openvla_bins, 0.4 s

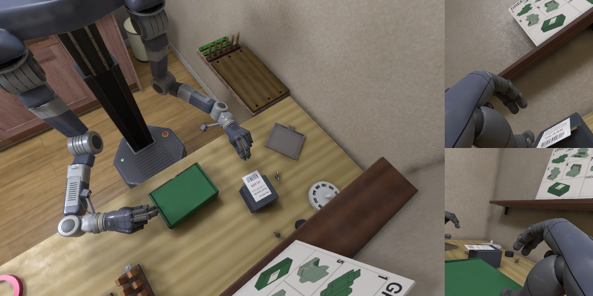R -254 212 768, 71 -10 70, 70 -5 -72, 55, tips 15 12 124, 23 82 126, 6 82 125, -10 41 66, -21 39 59. L 87 33 891, 39 91 13, -29 -1 96, 32, tips 15 -23 124, 24 -70 126, 7 -70 126, -10 -40 66, -21 -39 60. Base. Camera 953, 7 -42 -90

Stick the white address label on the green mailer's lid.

128 128 128 128 128 128 145 128 128 128 128 128 128 128 128 128 128 128 128 128 128 128 130 134 132 128 128 128 86 128 128 128 128 128 128 128 128 128 128 128 128 128 128 128 128 128 128
